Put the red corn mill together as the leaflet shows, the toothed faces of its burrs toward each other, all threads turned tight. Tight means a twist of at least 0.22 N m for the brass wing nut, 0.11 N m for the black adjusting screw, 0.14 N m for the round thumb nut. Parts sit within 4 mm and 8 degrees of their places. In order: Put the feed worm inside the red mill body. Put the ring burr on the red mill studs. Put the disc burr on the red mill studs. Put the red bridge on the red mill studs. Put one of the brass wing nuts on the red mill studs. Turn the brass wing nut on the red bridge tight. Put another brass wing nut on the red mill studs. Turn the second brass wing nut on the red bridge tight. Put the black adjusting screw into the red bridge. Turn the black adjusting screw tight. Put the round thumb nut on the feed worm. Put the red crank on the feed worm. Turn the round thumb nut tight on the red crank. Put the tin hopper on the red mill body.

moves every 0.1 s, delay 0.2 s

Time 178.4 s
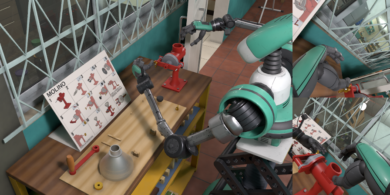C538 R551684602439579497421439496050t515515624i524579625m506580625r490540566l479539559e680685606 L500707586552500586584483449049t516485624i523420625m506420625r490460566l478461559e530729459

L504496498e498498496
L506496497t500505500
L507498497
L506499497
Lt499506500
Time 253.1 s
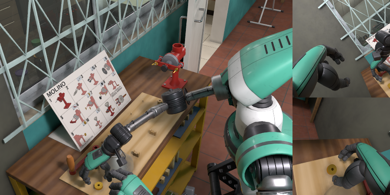C538 R450743430500600499403500475050t515514624i524579625m506580625r490540566l479539559e528706502 L478688384442565549550576459046t515484624i523422626m506423626r490460566l479461559e585720331

R500512500
R500510500
R500508500
R500505500
hold
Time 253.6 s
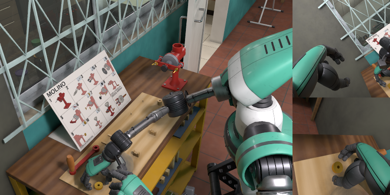C538 R450750430500600499403500475050t515514624i524579625m506580625r490540566l479539559e529709501 L478688384442565549550576459046t515484624i523422626m506423626r490460566l479461559e585720331

hold
Rt500503500i500498500m500498500
Rt500505500i500495500m500496500
hold
Rt500504500i500495500m500496500
Rt500503500i500496500m500496500
Rt500503500i500496500m500496500
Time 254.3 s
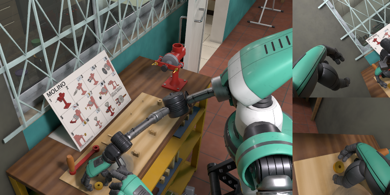C538 R450750430500600499403500475042t515519624i524575625m506576625r490540566l479539559e529709501 L478688384442565549550576459046t515484624i523422626m506423626r490460566l479461559e585720331

Rt500503500i500496500m500496500
Rt500503500i500496500m500496500
Rt500503500i500496500m500496500
Rt500503500i500496500m500496500
Rt500503500i500495500m500496500
